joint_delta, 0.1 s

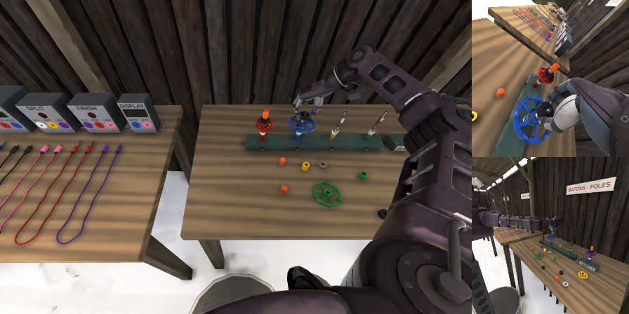R joints 76 66 -71 62 116 -75 -66, 518 -401 154, 0 0 -100, 55 83 0, 21, tips 13 21 104, 20 56 105, 5 53 105, -9 36 47, -18 35 42. Torso joints 695. Base. Camera 122 -28 559, 58 -20 -79, -33 -95 0

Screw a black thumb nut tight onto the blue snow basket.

R500500500500500501500485t502515496i499492498m500495498r500500500l501499501 B500500500
